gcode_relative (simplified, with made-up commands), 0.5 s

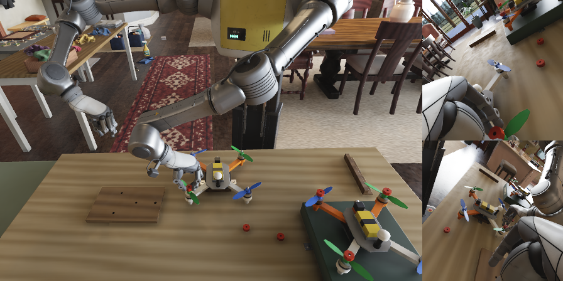R 492 -399 1038, 0 1 -100, -13 99 1, 14, tips 15 29 134, 16 73 136, 7 47 80, -10 44 71. L 511 -83 907, -1 0 -100, 65 -76 -1, 13, tips 16 -34 134, 26 -62 136, 7 -63 135, -11 -47 60. Base. Camera 1029 220 1532, -74 -31 -59, -37 93 -3

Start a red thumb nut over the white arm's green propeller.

T1 G91 G1 X0.0 Y0.0 Z0.0 A0.0 B0.0 C0.0 S14.2
T2 G91 G1 X0.0 Y0.0 Z0.0 A0.0 B0.0 C0.0 S16.4
T2 M100 (thumb) -0.2 19.3 5.2
T2 M100 (index) 1.6 -10.3 3.1
T2 M100 (middle) 1.1 -11.8 4.5
